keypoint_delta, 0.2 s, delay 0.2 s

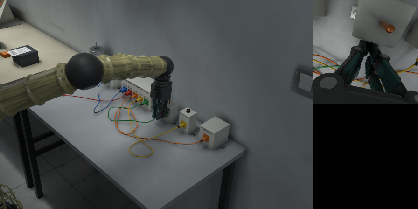R 29 946 1447, -5 100 -5, 67 0 -74, 11. Base. Camera 1005, 1 53 85, 100 -2 0

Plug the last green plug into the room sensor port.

R510500509508500493494500508 B500500500
